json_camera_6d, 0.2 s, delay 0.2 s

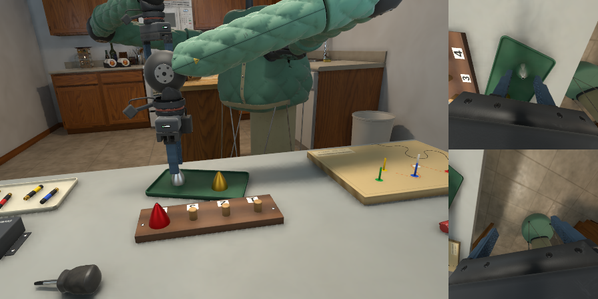R -210 -276 895, 5 94 35, -71 -21 67, 110. L -113 34 648, 4 94 34, 0 -34 94, 45. Camera 1102, -5 -94 -35
{"right": {"position": [-0.210, -0.276, 0.895], "rotation": [-0.704, 0.278, -0.654, -0.709, -0.215, 0.672], "gripper": 0.110}, "left": {"position": [-0.113, 0.034, 0.648], "rotation": [-0.999, 0.042, 0.011, -0.004, -0.342, 0.940], "gripper": 0.045}}

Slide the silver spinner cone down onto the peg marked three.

{"right": {"position": [-0.210, -0.276, 0.895], "rotation": [-0.704, 0.277, -0.654, -0.709, -0.214, 0.672], "gripper": 0.110}, "left": {"position": [-0.111, 0.066, 0.660], "rotation": [-0.999, 0.042, 0.011, -0.004, -0.341, 0.940], "gripper": 0.045}}
